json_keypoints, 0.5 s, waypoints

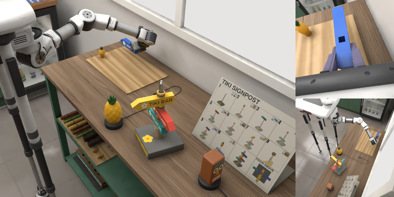R 881 108 91, 3 78 -63, 100 -4 1, 28. Base. Camera -101 -1319 1035, 48 63 -61, 80 -60 1
{"arm": {"points": [876.8, 14.7, 166.3, 856.9, 109.0, 91.0, 904.6, 107.3, 91.4]}, "base": [0.0, 0.0, 0.000]}

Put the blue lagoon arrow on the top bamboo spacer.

{"arm": {"points": [823.1, -41.6, 232.6, 849.0, 49.0, 157.5, 867.5, 41.5, 157.7]}, "base": [-0.1, 0.0, 0.000]}
